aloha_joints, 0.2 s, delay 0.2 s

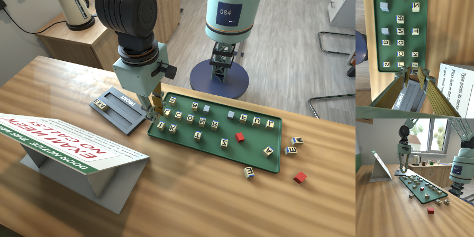R joints 7 52 92 1 36 -92, 873 -105 90, 0 1 -100, 99 -12 0, 27. Torso joints 155. Camera 1179 107 592, -51 -23 -83, -33 94 -5
[0.130, 0.913, 1.610, 0.024, 0.623, -1.599, 0.15, 0.155]

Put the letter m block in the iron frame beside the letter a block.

[0.258, 0.937, 1.547, -0.001, 0.661, -1.594, 0.10, 0.155]
